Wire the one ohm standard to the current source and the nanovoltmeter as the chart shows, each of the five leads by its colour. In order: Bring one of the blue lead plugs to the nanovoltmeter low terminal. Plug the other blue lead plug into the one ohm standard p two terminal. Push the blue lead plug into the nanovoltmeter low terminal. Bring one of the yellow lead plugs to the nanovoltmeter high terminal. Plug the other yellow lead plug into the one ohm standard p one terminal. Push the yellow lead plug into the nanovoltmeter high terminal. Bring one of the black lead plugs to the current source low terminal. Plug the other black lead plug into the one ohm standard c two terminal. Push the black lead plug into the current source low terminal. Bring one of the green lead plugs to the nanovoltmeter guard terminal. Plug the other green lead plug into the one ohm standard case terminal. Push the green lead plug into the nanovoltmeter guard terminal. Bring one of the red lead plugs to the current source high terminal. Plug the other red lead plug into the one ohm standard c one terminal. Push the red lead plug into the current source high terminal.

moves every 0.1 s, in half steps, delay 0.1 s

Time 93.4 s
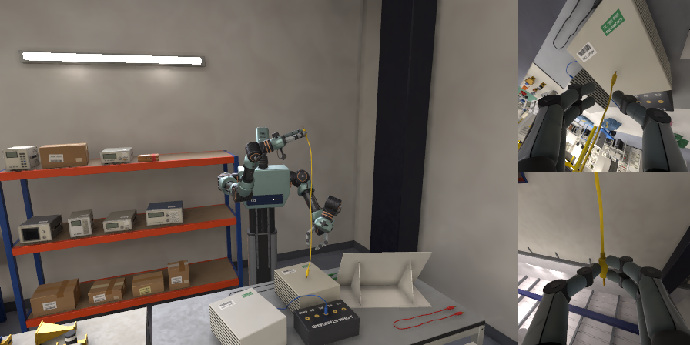C511 R549523594594467500500500600005t500488644i512511645m488510645e476602644 L565664609452582468586537465024t500521645i512480647m488480647e592668688

hold
hold
hold
hold
hold
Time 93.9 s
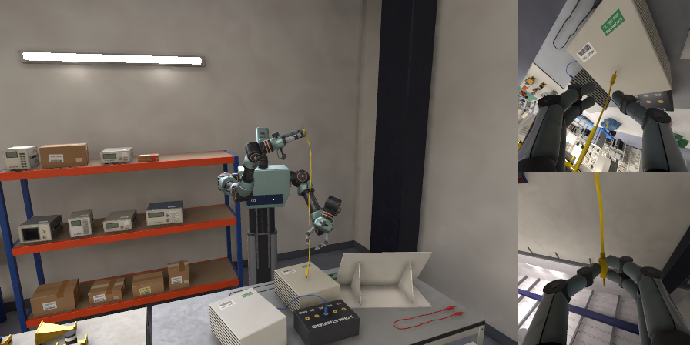C511 R549523594594467500500500600005t500488644i512511645m488510645e476602644 L565664609452582468586537465024t500521645i512480647m488480647e592668688

hold
hold
hold
hold
hold
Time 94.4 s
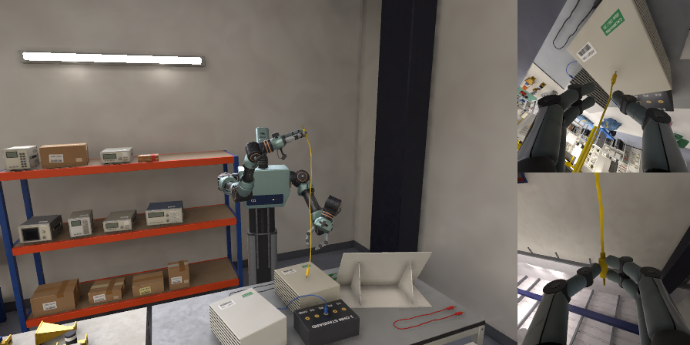C511 R549523594594467500500500600005t500488644i512511645m488510645e476602644 L565664609452582468586537465024t500521645i512480647m488480647e592668688

hold
hold
hold
hold
hold
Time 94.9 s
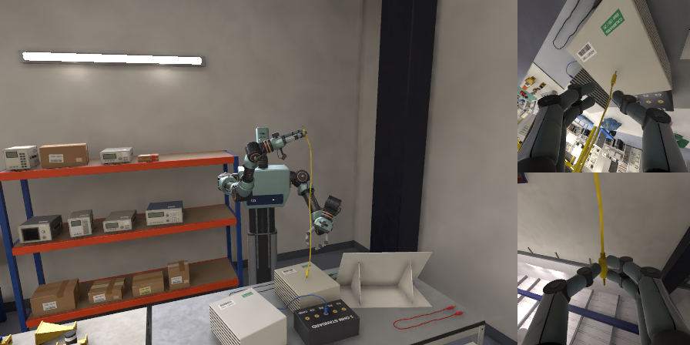C511 R549523594594467500500500600005t500488644i512511645m488510645e476602644 L565664609452582468586537465024t500521645i512480647m488480647e592668688

hold
hold
L488530498502500502500
L478562491506498506500
L474576483508496508500
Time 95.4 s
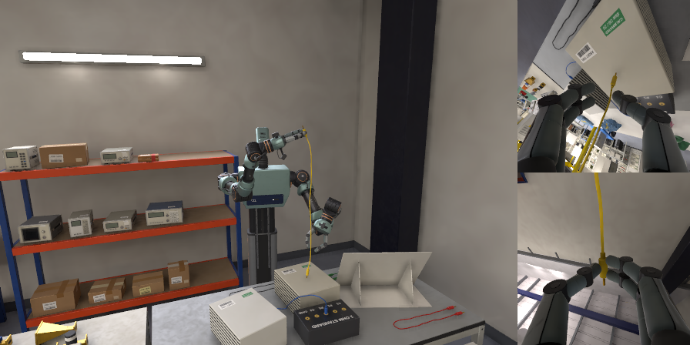C511 R549523594594467500500500600005t500488644i512511645m488510645e476602644 L564668609451582469586539466024t500521645i512480647m488480647e591669689

L477572475508496508500
L479566465506496506500
L479556457504498504500
L481536456502498502500
L487518458
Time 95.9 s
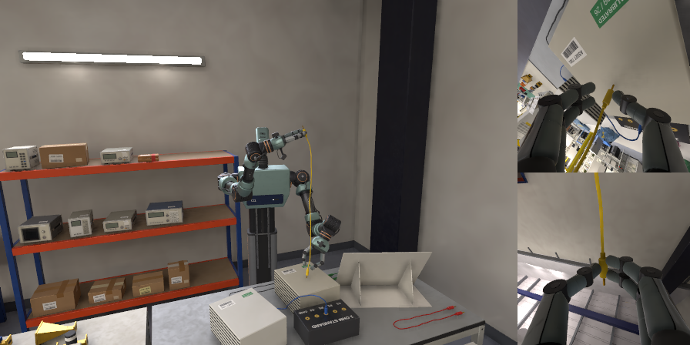C511 R549523594594467500500500600005t500488644i512511645m488510645e476602644 L558686599447580473584546471024t500521645i512480647m488480647e582672689

L493506466
L494500480
L496496492
hold
L500496502
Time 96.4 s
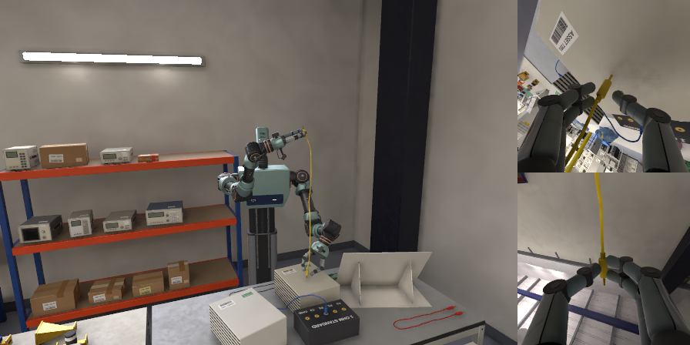C511 R549523594594467500500500600005t500488644i512511645m488510645e476602644 L556688593447580473584546471024t500521645i512480647m488480647e579669683

hold
Lt500496500i500504500m500504500
Lt500495500i500505500m500505500
Lt500495500i500505500m500505500
Lt500495500i500505500m500505500
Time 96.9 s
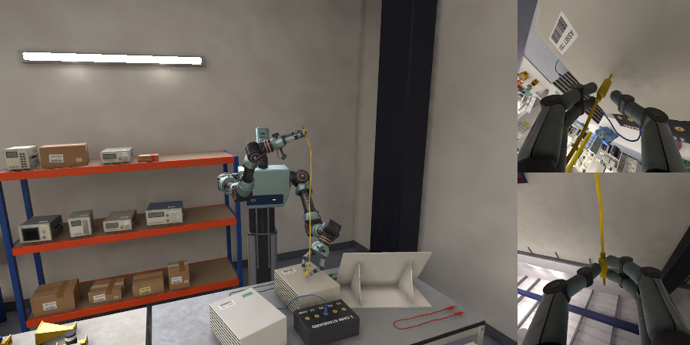C511 R549523594594467500500500600005t500488644i512511645m488510645e476602644 L557688593447580473584546471017t500517645i512484647m488483647e579669683

Lt500495500i500505500m500505500
Lt500495500i500505500m500505500
Lt500495500i500505500m500505500
Lt500501500i500500499m500505500
Lt500501500i500500499m500506500
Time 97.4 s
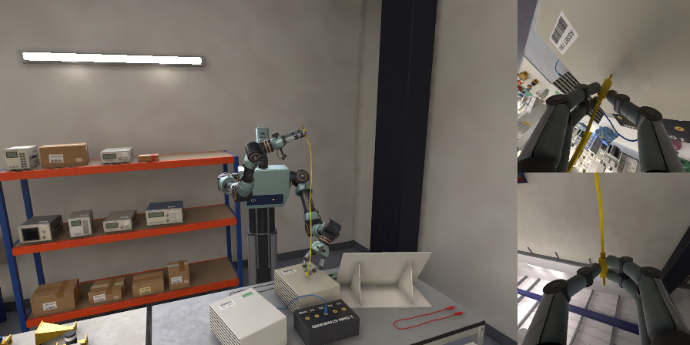C511 R549523594594467500500500600005t500488644i512511645m488510645e476602644 L557688593447580473584546471006t500512646i512488648m488490647e579669683

Lt500495498i500505498m500503499
Lt500484494i500512496m500508496
Lt500477488i500518493m500513492
Lt500477487i500521491m500514492
L498492502t500479488i500524489
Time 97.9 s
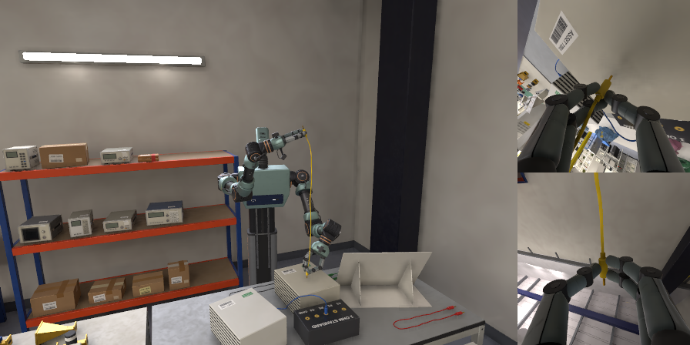C511 R549523594594467500500500600005t500488644i512511645m488510645e476602644 L557688593447580473584546471000t500508644i512487647m488500643e579669683

L498484502i500523490
L498474502m500508496
L500468502
Rt500520490i500481491 L500476502
hold
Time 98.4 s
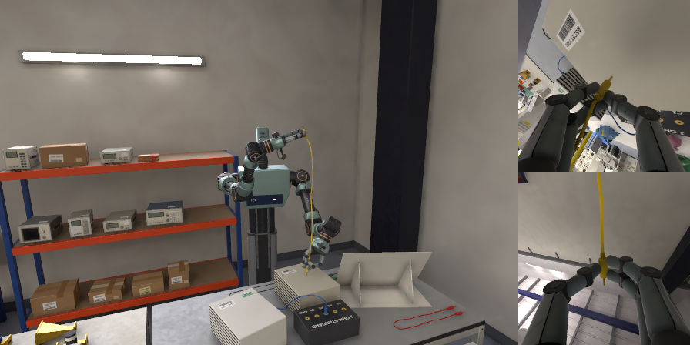C511 R549523594594467500500500600005t500488644i512511645m488510645e476602644 L557683592447580472584546471000t500507644i512486648m488501642e579668682

hold
hold
hold
hold
L496498504
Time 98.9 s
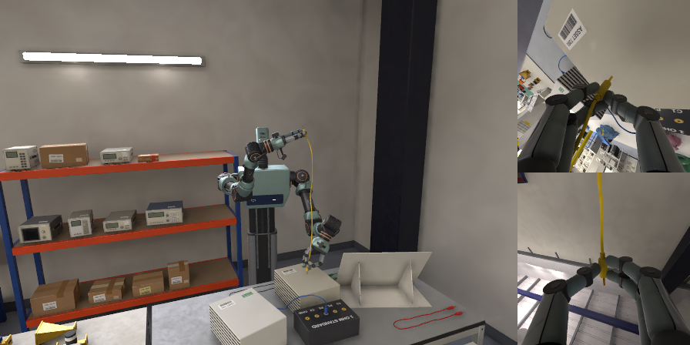C511 R549523594594467500500500600006t500488644i512510645m488510645e476602644 L557683592447580472584546471000t500507644i512486648m488501642e579667681

hold
hold
hold
R480488494500510498500 L498476500500498500500
R459480479500522498500 L498456496500492498500
R439482456500534500500t500521489m500482492 L498454484500474494500
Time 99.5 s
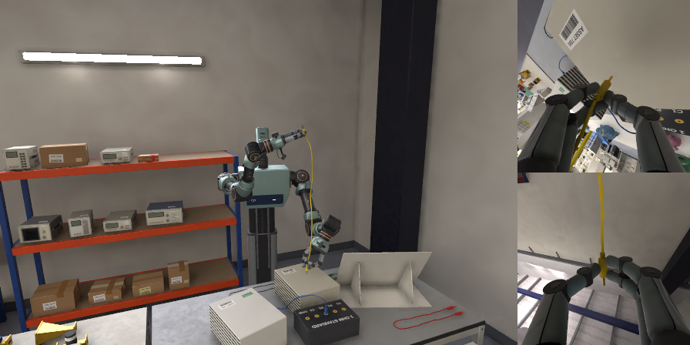C511 R548522593594466497503500600006t500488644i512510645m488510645e475602644 L556681592447580472584546472000t500507644i512486648m488501642e579667681

R428486438500542500500 L499462472500454492500
R426492426498546498500 L501474462502444494500
R430498420498546498500 L503486454504440496500
R434504418500546500500 L505498452504440498500
R436506420500544500500 L507502454502440500500
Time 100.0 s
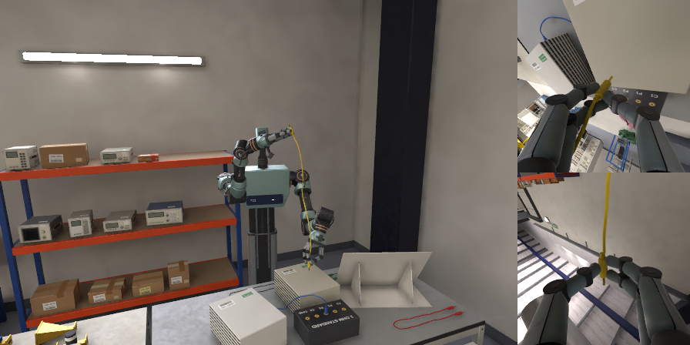C511 R530520575586465463539500592005t500488644i512510645m488510645e468604642 L558673583466583456590542509000t500507644i512486648m488501642e571665677

R434506418500546500500 L507502454500440500500
R438506424500544498500 L505502458498444500500
R448504439500538498500 L503502466498452502500
R459502453500530500500 L503502474498462502500
R481498478500516500500 L502500488498480502500
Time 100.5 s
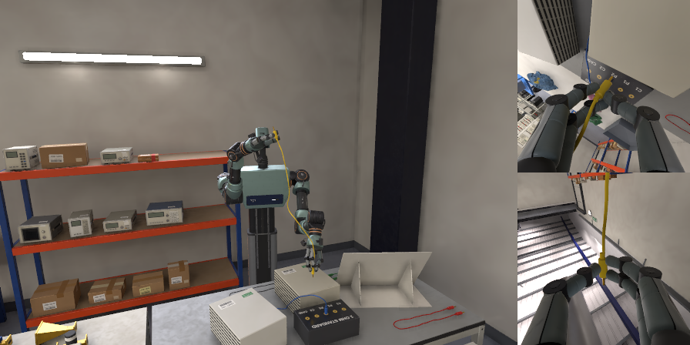C511 R513522553566465433571500570005t500488644i512510645m488510645e465604641 L560674571491583446573543553000t500507644i512486648m488501642e561662674

hold
R502498506 L500498504
hold
hold
B503505500
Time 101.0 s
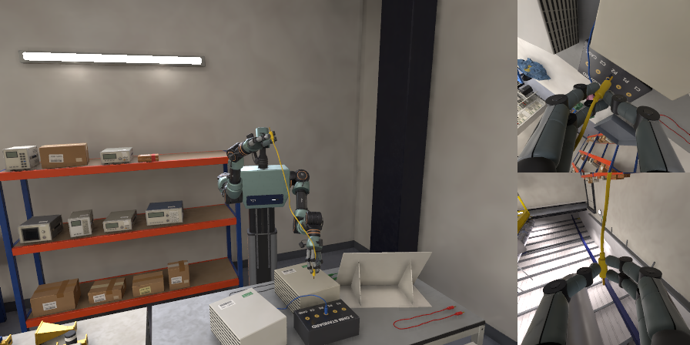C511 R511522549561465429576500565005t500488644i512510645m488510645e465603641 L560674569495583444568544559000t500507644i512486648m488501642e559661673

B509516498
B517529496
B522537496
B523538497
B517529497
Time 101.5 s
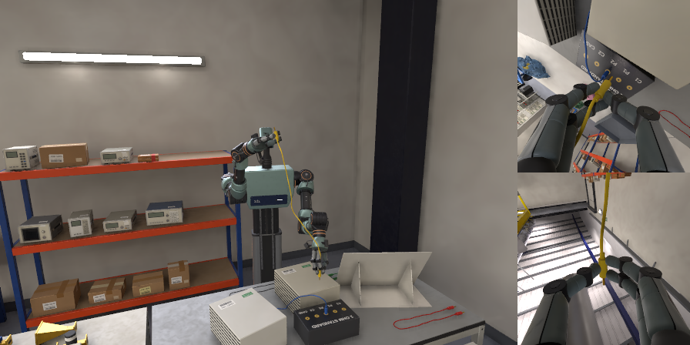C511 R518522544560465428577500564005t500488644i512510645m488510645e475603636 L568674564495583444569543558000t500507644i512486648m488501642e570661667

B508514498
hold
hold
hold
hold
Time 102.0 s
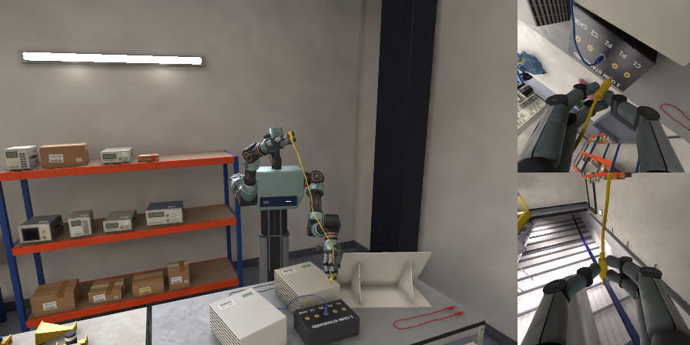C511 R526521541560465428577500564005t500488644i512510645m488510645e482604632 L576674559494583444569544558000t500507644i512486648m488501642e577661664

hold
hold
hold
hold
hold
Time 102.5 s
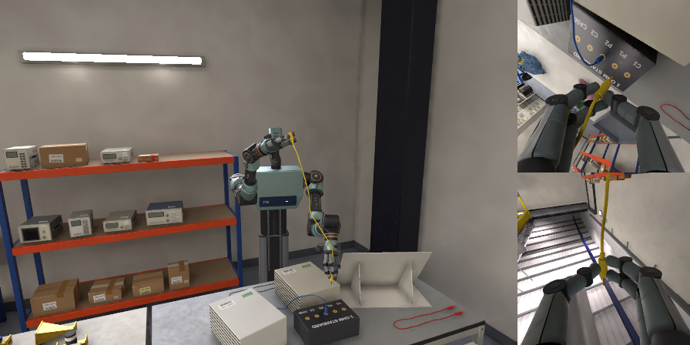C511 R529522539560466428577500564005t500488644i512510645m488510645e482603632 L578675558494583445569544558000t500507644i512486648m488501642e577661663

hold
hold
L504496500
R504496500 L504478500
R500496498 L502464496
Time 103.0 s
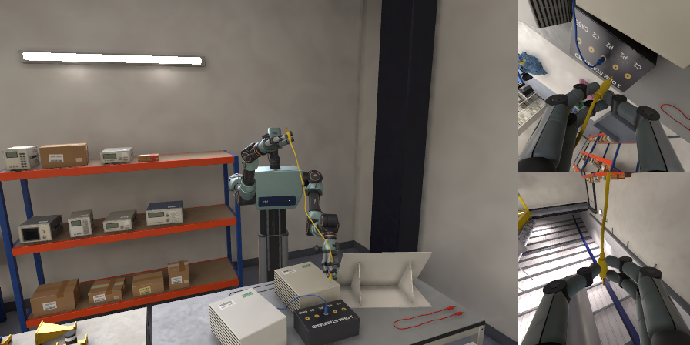C511 R527522540560465428577500564005t500488644i512510645m488510645e482603632 L577674559494583444569544558000t500507644i512486648m488501642e577661663

R500512482 L502482478
R504536462 L504512460498500498500
R506556452 L506546454
R506566456 L508566458500500500500
R504572468 L504576470
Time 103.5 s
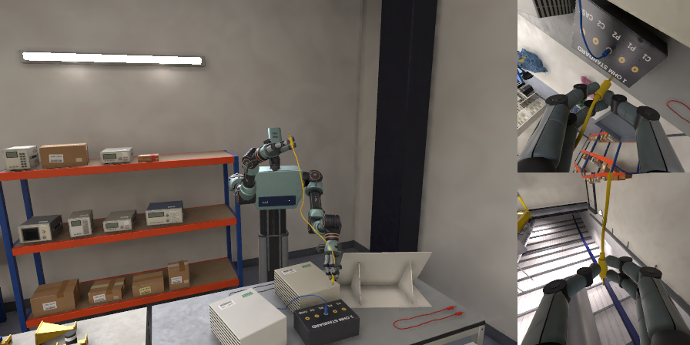C511 R528528532560465428577500564005t500488644i512510645m488510645e482602632 L578675551495583444569543558000t500507644i512486648m488501642e579656658

R500568484 L498574482
R496558496 L496566494
R496540504 L498548502
R498522506 L500528506
R502506506
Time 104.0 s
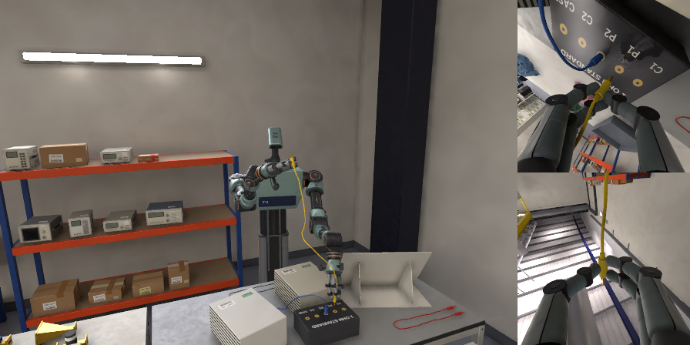C511 R528545526560465428577500564005t500488644i512510645m488510645e482612633 L578693546495583444569543558000t500507644i512486648m488501642e580656658

R502498506
L500496502
hold
hold
hold
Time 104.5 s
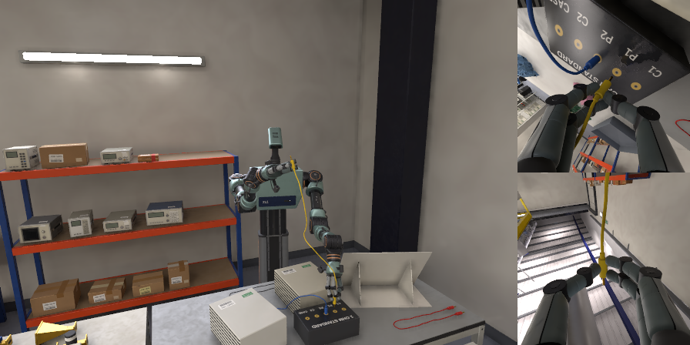C511 R529547526560465428577500564005t500488644i512510645m488510645e482613633 L578695546495583444569543558000t500507644i512486648m488501642e580656658

hold
hold
hold
hold
L502506502500498502500
L506514502
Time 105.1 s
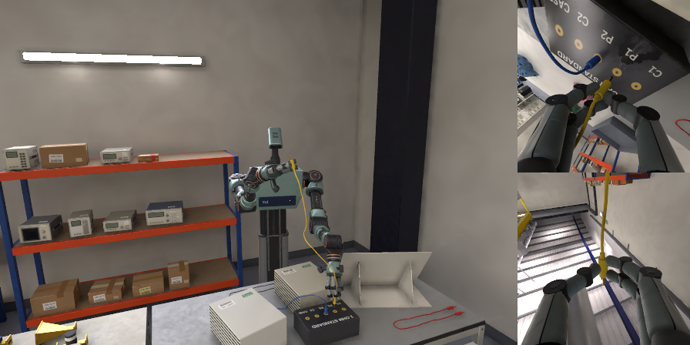C511 R529546526560465428577500564005t500488644i512510645m488510645e482613633 L578695546495583444569543558000t500507644i512486648m488501642e580656658

L506516502500500502500
L502512502
L500510502
L500512504
L500514504
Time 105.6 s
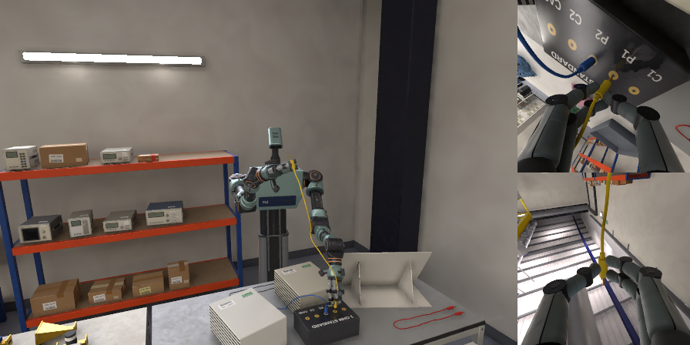C511 R529546526560465428577500564005t500488644i512510645m488510645e482613633 L579699546494583444568544558000t500507644i512486648m488501642e581656658

L498512504
hold
L500504504
hold
hold
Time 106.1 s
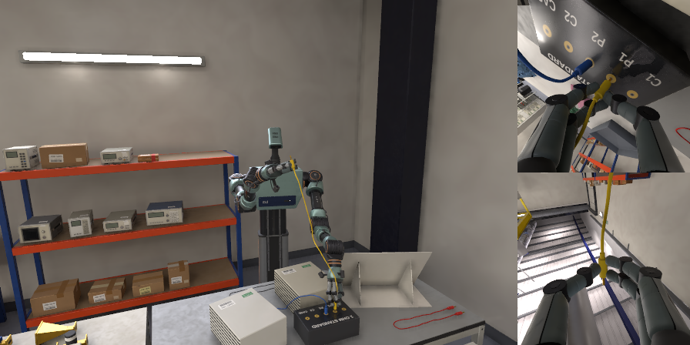C511 R529546527560465428577500564005t500488644i512510645m488510645e482613633 L579701546494583444568544558000t500507644i512486648m488501642e582656659

L500506504
L500510504
L500516504
L502518504
L502514504
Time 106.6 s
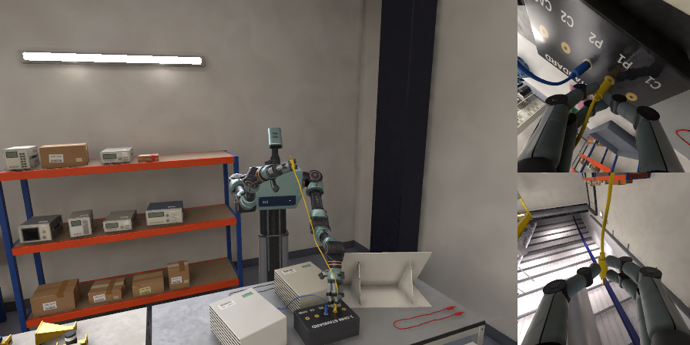C511 R528546527560465428577500564005t500488644i512510645m488510645e482613633 L579703546494583444568545558000t500507644i512486648m488501642e582656659

L502518506
L504522506
L504526506
L504528506
L504530506
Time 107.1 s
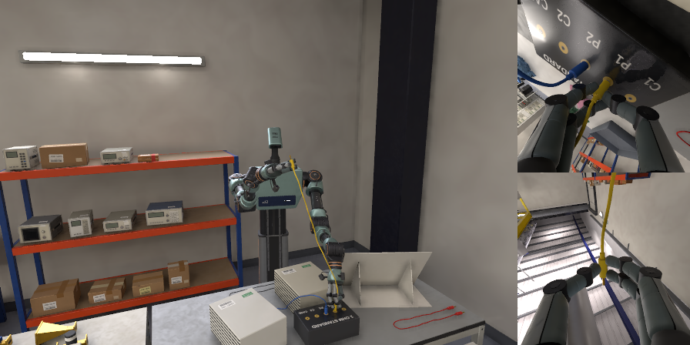C511 R528546527560465428577500564005t500488644i512510645m488510645e482613633 L580704546493582443568545557000t500505643i512485648m488500643e582656659

L504530506
hold
hold
hold
L504520504
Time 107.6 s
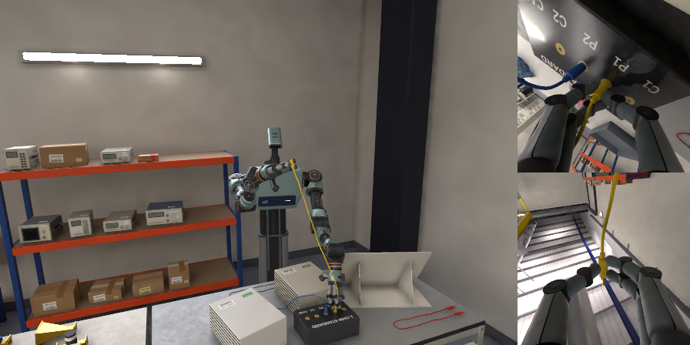C511 R528546527560465428577500564005t500488644i512510645m488510645e482613633 L580705546493582443568545557000t500505643i512485648m488500643e582657659

L502512504
L502504504
L502498502
L500492502
L500490502
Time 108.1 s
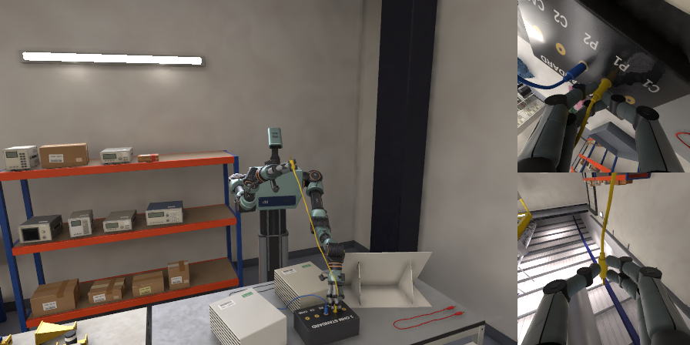C511 R528547526560465428577500564005t500488644i512510645m488510645e482613633 L580705546493583444568544558000t500505643i512485648m488500643e582657659

hold
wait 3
Lt500489493i500518492m500502498
Lt500504499i500505496m500489502
Lt500514502i500496498m500482504
Lt500515502i500494498m500480504
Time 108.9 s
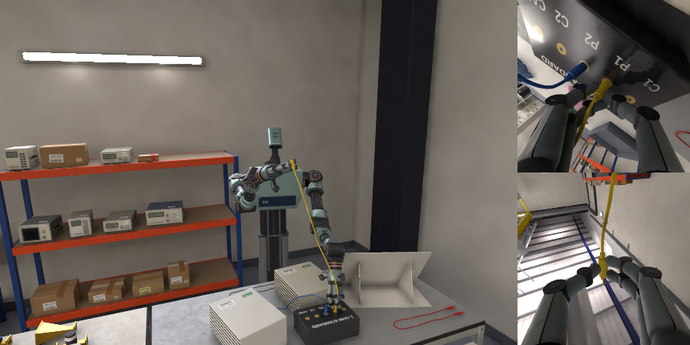C511 R528546526560465428577500564005t500488644i512510645m488510645e482613633 L580704546494583445568544558000t500507643i512485648m488499643e582656659

Lt500514502i500494499m500487502
Lt500506501i500496500m500494501
Lt500501500i500499500
hold
Li500501501
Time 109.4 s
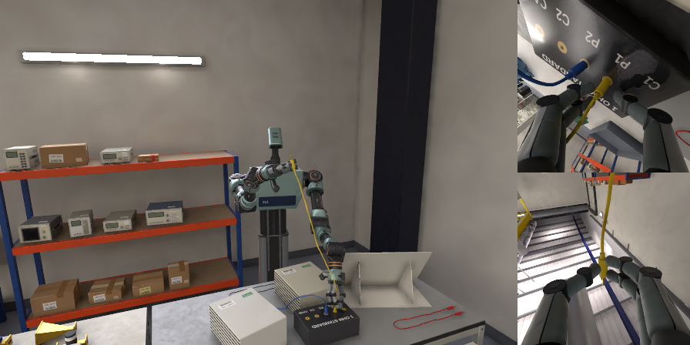C511 R529546527560465428577500564005t500488644i512510645m488510645e482613633 L580704546494583444568544558025t500522645i512479646m488480647e582656659

Lt500499500
hold
hold
hold
R494502506504500504500 L500494504
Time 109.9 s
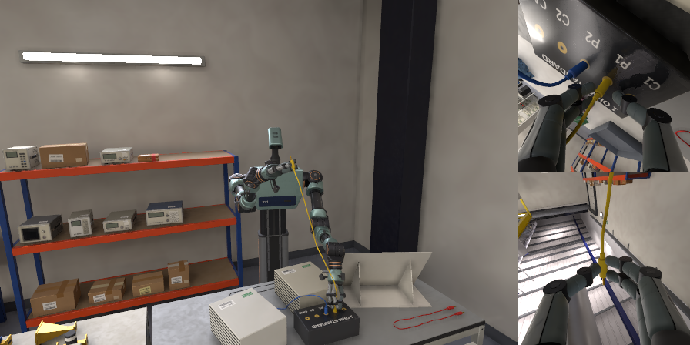C511 R529546526560465428577500564005t500488644i512510645m488510645e482613633 L580704546494583444568544558024t500521645i512480647m488480647e582656659

R464524512518498518500 L496480508
R432550517534498532500 L490464512
R410568521546504540500 L480458518
R406574523552512543500 L472462524
R406578527554518543500 L470470528
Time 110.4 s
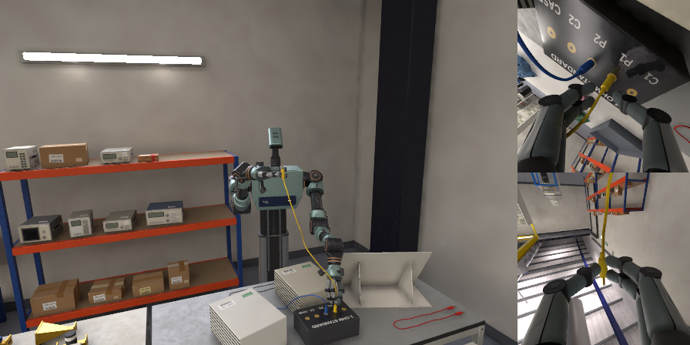C511 R517557529564494423577502564005t500488644i512510645m488510645e474615632 L578698547494583444568544558024t500521645i512480647m488480647e580658660

R412578531552520541500 L472474530502502500500
R420578533548520538500 L488462534504512494500
R420580535544522536500 L504444538508526486500
R422584537540522534500 L516434542508532482500
R428588535536520532500 L522432544508534482500
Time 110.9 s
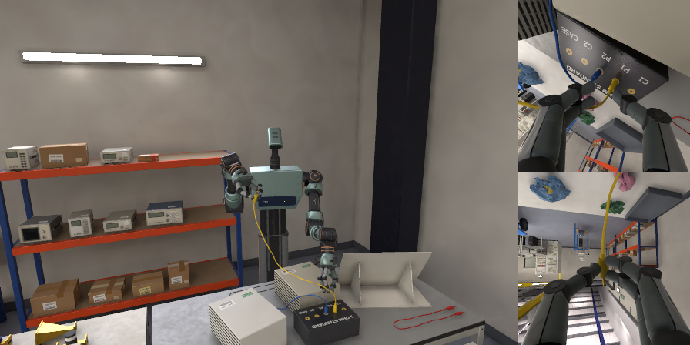C511 R492580536541549423587506550005t500488644i512510645m488510645e467613631 L573688556493585447576539552024t500521645i512480647m488480647e576661663

R432594535532516530500 L524432546506532480500
R438598535528514528500 L524432546500528480500
R442600535524512526500 L524434548496522480500
R448604537520508524500 L527436550492516478500
R454608540518506520500 L533440550488508480500
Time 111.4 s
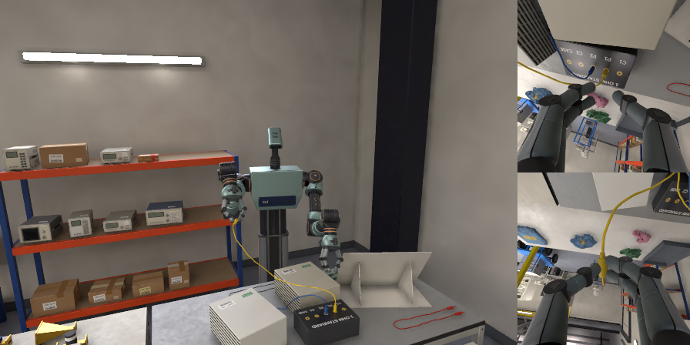C511 R473606545513576436590518539005t500487644i512510645m488510645e464624633 L579670568495587451592523531024t500521645i512480647m488480647e578662664

R456610542516504516500 L539444550484500484500
R464612544514502514500 L548448548482496490500
R470612548512500510500t500522488i500483492 L554454549484496494500
R477610550510498508500 L556460547488500500500
R485610554510496506500 L556466547490506502500
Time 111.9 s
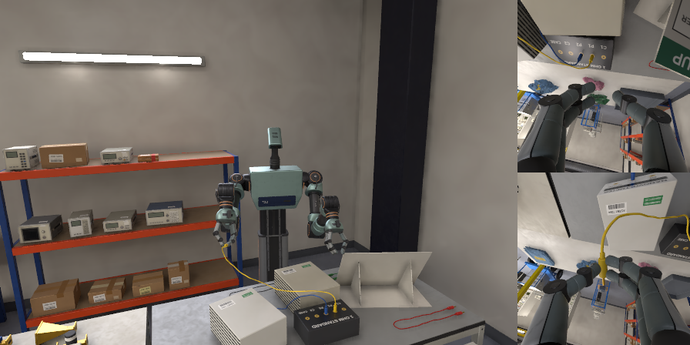C511 R461637556500584446588525539005t500488644i512510645m488510645e459645642 L590656580505579439595515527024t500521645i512480647m488480647e581668670

R491610556512494504500 L552474547496510502500
R495610556514494502500 L548482546500512502500
R499610556520494502500 L545488548504512500500
R503610558524494500500 L547496552508512498500
R505608556528494500500 L549504557510510494500
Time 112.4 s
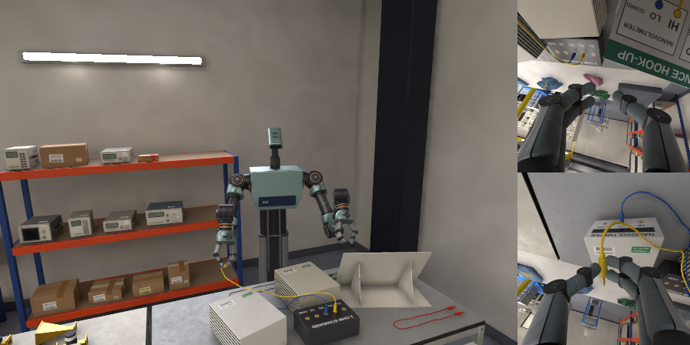C511 R459668571499590457585523547005t500488644i512510645m488510645e454664658 L603650593499577436597516518024t500521645i512480647m488480647e609668677

R507610554530496500500 L553512559512510490500
R511612550534498500500 L553518559512510488500
R518612542534498500500 L551524557514508486500
R526614528532498498500 L549528557516506484500
R532612514530498498500 L547530552518506486500
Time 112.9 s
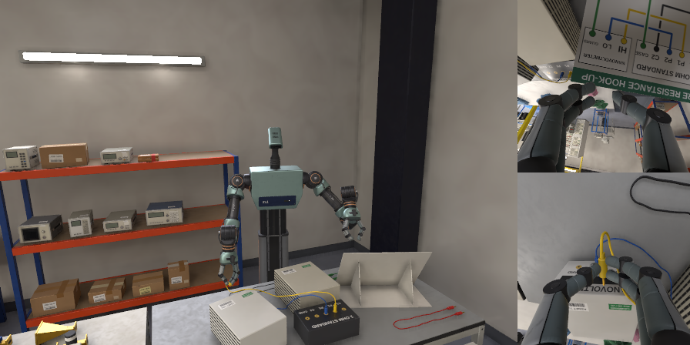C511 R461698585499599485583509554005t500488644i512510645m488510645e457672667 L617654608501584445599505511024t500521645i512480647m488480647e637660694

R534588496520498500500 L540526542518504490500
R532564484510498502500 L532518534516502492500
R520530488 L516508520510502496500
R506508496 L504500510
hold
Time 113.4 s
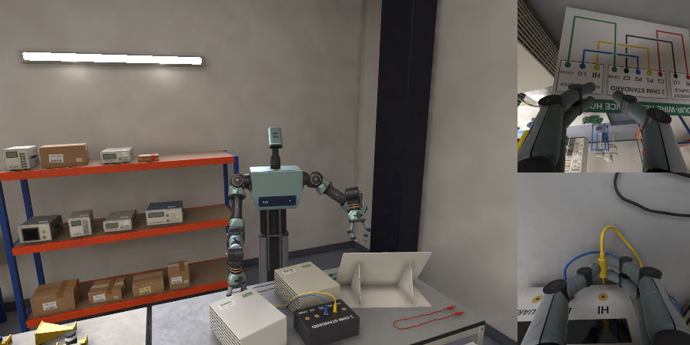C511 R470720584499600501583500556005t500488644i512510645m488510645e465669663 L627661618507590457600495507024t500521645i512480647m488480647e649650705

hold
hold
hold
hold
R502500492500498498500
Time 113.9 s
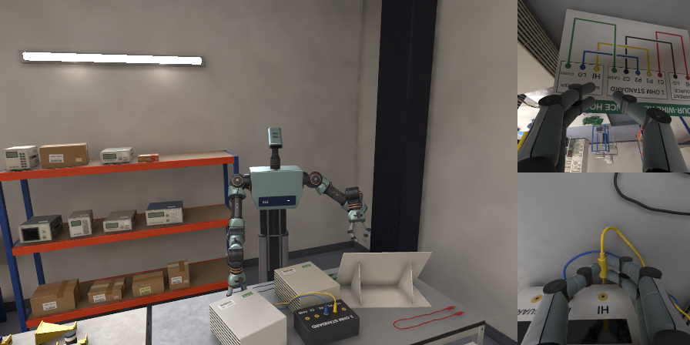C511 R470720584499600501583500556005t500488644i512510645m488510645e465670663 L627660618507590458600495507024t500521645i512480647m488480647e649650705

R506502482
R508500480
R508500484
R506498488
R506498492
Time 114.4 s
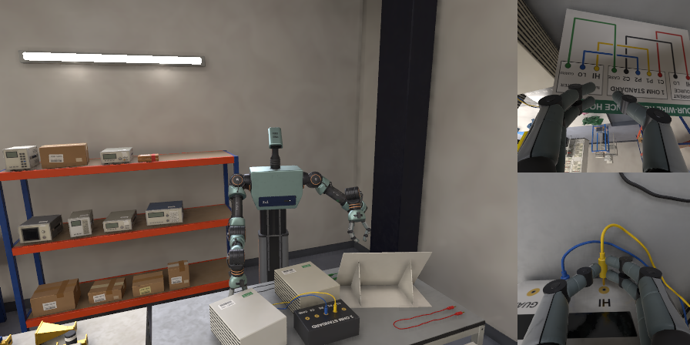C511 R472720580500600501582499557005t500488644i512510645m488510645e467666659 L627660618507590458600495507024t500521645i512480647m488480647e649650705

R504498494498500500500
R504498494
R504498494
R504498494
R502500498
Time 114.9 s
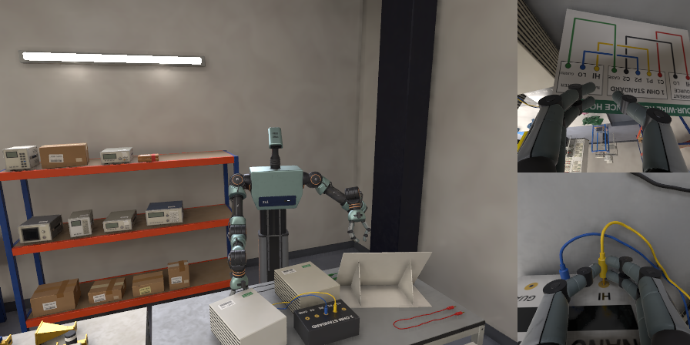C511 R473720577500600500582500557005t500488644i512510645m488510645e468665657 L627660618507590458600495507024t500521645i512480647m488480647e649650705

hold
hold
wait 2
R500498502
hold
hold
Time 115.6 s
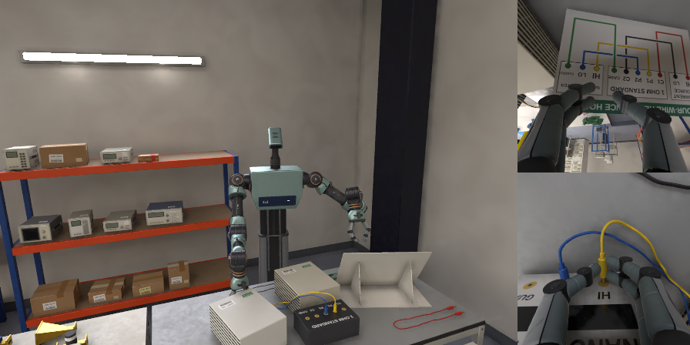C511 R473721577500600500582500557005t500488644i512510645m488510645e468664657 L627660618507590458600495507024t500521645i512480647m488480647e649650705

R502498498
R504500494
R504500492498500498500
R506500492494500496500 L500500502
R504498494
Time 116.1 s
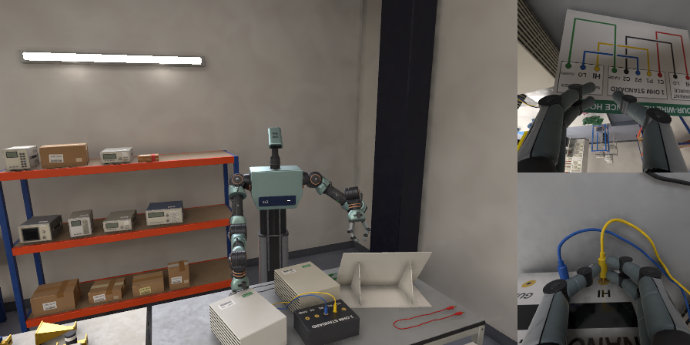C511 R474721576501600499582500557005t500488644i512510645m488510645e468663656 L626660618507590458600495507024t500521645i512480647m488480647e649650705

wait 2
Rt500517492i500487495m500487494
R500498500t500506497i500495498m500495498
Rt500499500i500501500m500501500
R500498502t500498500i500502500m500502500
Rt500497500i500503500m500503500
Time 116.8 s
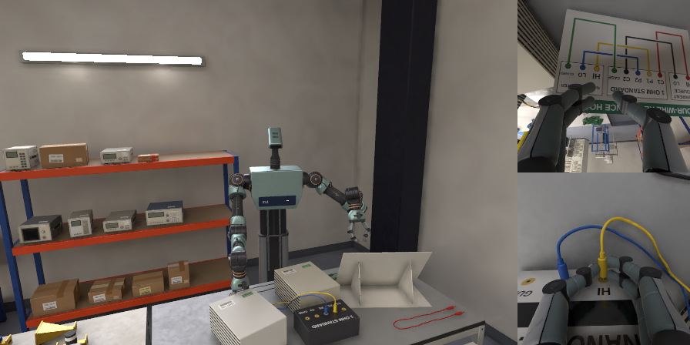C511 R474721576501600498582500557008t500486645i512511646m488511646e468664656 L627661618507590458600495507024t500521645i512480647m488480647e649650705

Rt500497500i500503500m500503500
R498498504i500503500
R496498504498500498500m500502500
R494498508492496496500t500499500i500503500m500503500
R492500510486494492500t500499500m500503500
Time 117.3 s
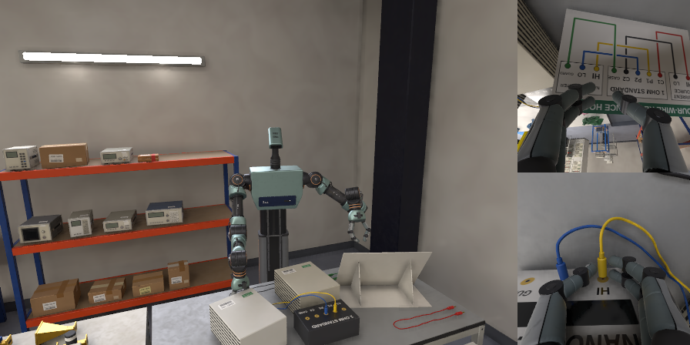C511 R475721576502600497582500557015t500482645i512515646m488514646e468664657 L627661618507590458600495507024t500521645i512480647m488480647e649650705

R492502512484494490500i500503501m500503501
R492502512484494490500t500499501
R494500508490496492500
hold
hold
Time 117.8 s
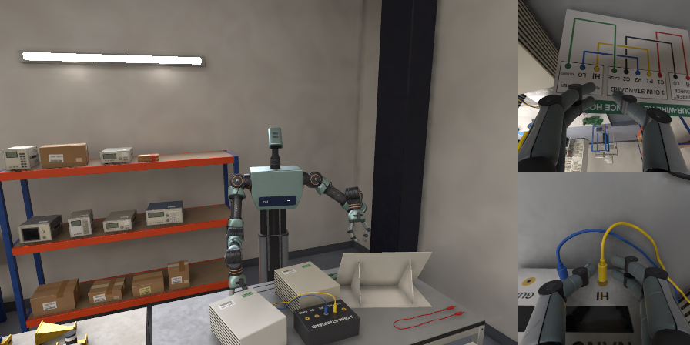C511 R473721578510598486579501561020t500481646i512518647m488518647e463671665 L627661618507590458600495507024t500521645i512480647m488480647e649650705

hold
Rt500505500i500496500m500496500
Rt500506500i500495500m500495500
Rt500506500i500495500m500495500
Rt500506500i500495500m500495500
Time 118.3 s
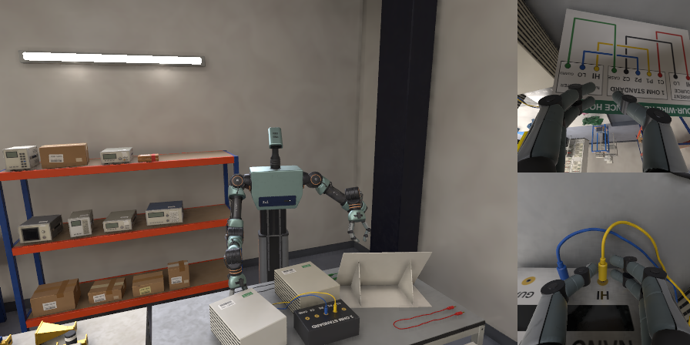C511 R473721577511598486579500561014t500484646i512516647m488516647e463671665 L627661618507590458600495507024t500521645i512480647m488480647e649650705

Rt500500499i500495500m500495500
Ri500495500m500497500
Rt500508497i500496498m500496498
R498498502498500500500t500519492i500491495m500490495
Rt500527487i500485492m500483492
